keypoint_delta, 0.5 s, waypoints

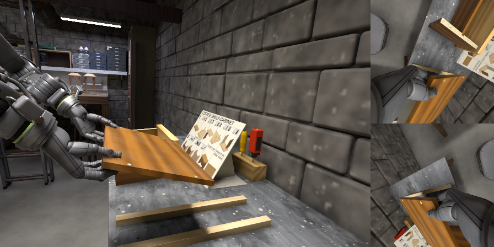R -124 134 370, 75 1 66, 5 100 -8, 7, tips 15 45 103, 17 65 105, 3 63 105, -11 59 101, -23 61 91. L -204 132 588, 100 1 -2, 1 -100 -10, 7, tips 14 -41 103, 18 -61 104, 3 -60 104, -10 -57 102, -23 -74 92. Base. Camera 406, 1 19 98, 100 -5 0

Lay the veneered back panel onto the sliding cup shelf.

R498499505500506499500492500t497528481i500485497m501491499r500497500l500500500 L498501505500505500500490499t498474483i500517496m500503500r499502500l500500500 B497594499
